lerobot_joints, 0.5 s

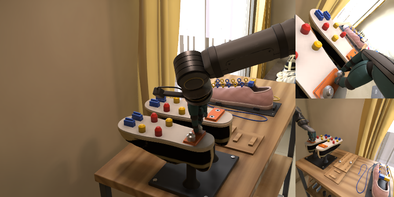R joints -55 39 -30 74 -16 84 114, 482 183 181, 1 1 -100, 15 -99 0, 9, tips 13 24 105, 13 52 105, 6 38 53. Torso joints 582. Base. Camera 169 876 612, 50 -76 -42, -85 -53 -6
{"j1.pos": -55.3, "j2.pos": 39.1, "j3.pos": -29.9, "j4.pos": 74.2, "j5.pos": -15.9, "j6.pos": 84.3, "j7.pos": 114.1, "grip.pos": 11, "thumb_x.pos": 13.4, "thumb_y.pos": 23.7, "thumb_z.pos": 104.6, "index_x.pos": 12.9, "index_y.pos": 52.0, "index_z.pos": 104.9, "middle_x.pos": 5.8, "middle_y.pos": 37.8, "middle_z.pos": 52.7, "t1.pos": 582.1, "forward.pos": 0.0, "left.pos": 0.0, "turn_left.pos": 0.0}

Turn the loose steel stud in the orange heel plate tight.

{"j1.pos": -59.1, "j2.pos": 28.2, "j3.pos": -28.8, "j4.pos": 90.4, "j5.pos": -26.3, "j6.pos": 66.0, "j7.pos": 100.3, "grip.pos": 17, "thumb_x.pos": 14.8, "thumb_y.pos": 20.2, "thumb_z.pos": 104.9, "index_x.pos": 12.8, "index_y.pos": 56.9, "index_z.pos": 105.3, "middle_x.pos": 5.8, "middle_y.pos": 37.9, "middle_z.pos": 52.7, "t1.pos": 582.2, "forward.pos": 0.0, "left.pos": 0.1, "turn_left.pos": 0.0}
